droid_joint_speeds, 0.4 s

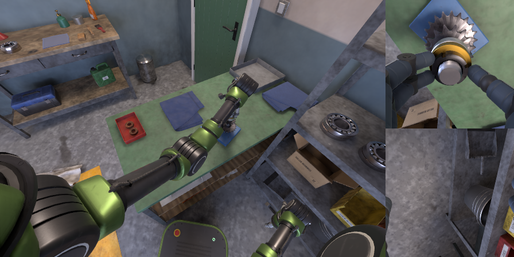R joints 41 -20 105 0 -100 0, 288 -399 722, 32 -27 -91, 68 -60 42, 126, tips 0 -75 146, 12 74 147, -12 74 147. L joints -32 47 64 -24 -79 -143, 690 -108 1022, 0 -1 -100, 99 13 -1, 35, tips 0 28 144, 12 -24 146, -12 -24 146. Torso joints 646. Base. Camera 106 9 1642, 58 9 -81, 15 -99 0

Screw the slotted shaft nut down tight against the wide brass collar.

[0.00, 0.00, 0.00, 0.00, 0.00, 0.00, 0.00, 0.000, 0.000, 0.000, 0.000, 0.000, 0.000, 0.000, 0.000, 0.000, 0.00, 0.00, 0.00, 0.00, 0.00, 0.00, 0.61, 0.000, 0.011, 0.003, 0.000, -0.015, 0.000, 0.000, -0.021, 0.000, 0.000, 0.000, 0.000, 0.000]
